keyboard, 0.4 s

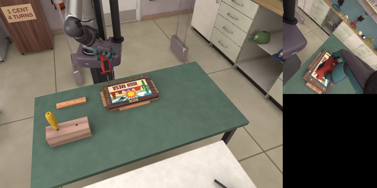R -189 599 815, 0 100 0, 91 0 42, 35, tips 15 21 124, 23 72 125, 4 71 125, -10 43 56, -22 42 51. Base. Camera 1675, 0 73 69, 100 0 0

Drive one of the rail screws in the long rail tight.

> x15 thumb -1 0 0
